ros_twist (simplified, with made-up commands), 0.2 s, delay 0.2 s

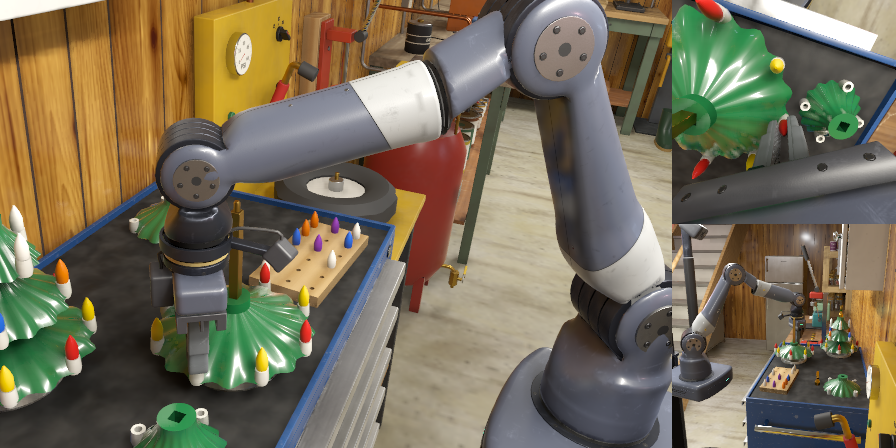R 452 335 71, 1 0 -100, -71 71 0, 12. Base. Camera 89 762 529, 40 -79 -46, -87 -49 9

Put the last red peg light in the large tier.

twist: {linear: {x: 0.003, y: 0.002, z: 0.018}, angular: {x: 0.00, y: -0.01, z: 0.00}}
gripper: {position: 0.027}
cmd_vel: {linear: {x: 0.000, y: 0.000}, angular: {z: 0.00}}
